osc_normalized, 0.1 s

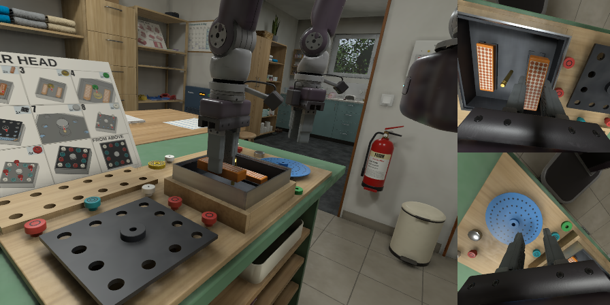R 362 -107 128, 1 1 -100, -81 59 0, 35. L 406 154 97, 0 0 -100, -1 100 0, 29. Base. Camera 121 534 262, 56 -78 -28, -80 -60 9

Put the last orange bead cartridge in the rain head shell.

[0.000, 0.000, 0.000, 0.000, 0.000, 0.000, 0.26, 0.005, -0.001, -0.031, 0.000, 0.000, 0.000, 0.64, 0.000, 0.000, 0.000]
